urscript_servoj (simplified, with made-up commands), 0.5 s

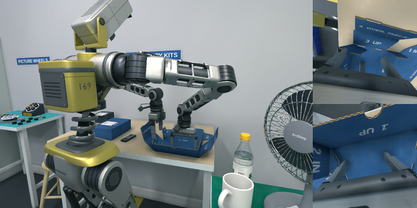R joints 80 57 -119 109 70 -57 49, 360 -266 15, 0 0 -100, -18 98 0, 107. L joints 78 -10 -103 86 75 -80 18, 325 -128 93, 8 1 -100, 98 16 8, 100. Torso joints 430. Base. Camera -439 -567 415, 85 49 -19, 50 -87 -1
right: servoj([1.3963, 0.9908, -2.0742, 1.8965, 1.2298, -1.0035, 0.8500])
right: rq_move(8)
left: servoj([1.3621, -0.1747, -1.7927, 1.4985, 1.3015, -1.3965, 0.3226])
left: rq_move(24)
set_torso([0.430])
set_base([0.000, 0.000, 0.0000])

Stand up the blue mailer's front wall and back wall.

right: servoj([1.3764, 0.9551, -2.0868, 1.8767, 1.1904, -1.0083, 0.8945])
right: rq_move(6)
left: servoj([1.4053, -0.1326, -1.7411, 1.3670, 1.4068, -1.3998, 0.1321])
left: rq_move(9)
set_torso([0.427])
set_base([0.000, 0.000, -0.0001])
